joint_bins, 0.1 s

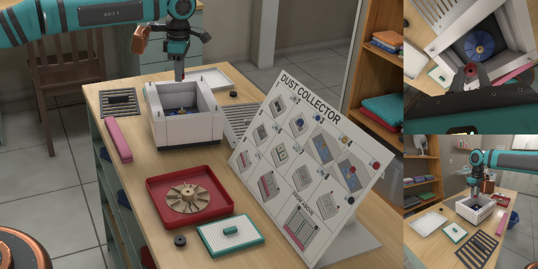R joints 23 13 78 0 90 -149, 728 -285 168, 1 1 -100, -81 -59 -1, 28. Camera -144 -1240 775, 60 59 -54, 70 -71 1

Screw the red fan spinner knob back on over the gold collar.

129 128 134 128 122 127 0
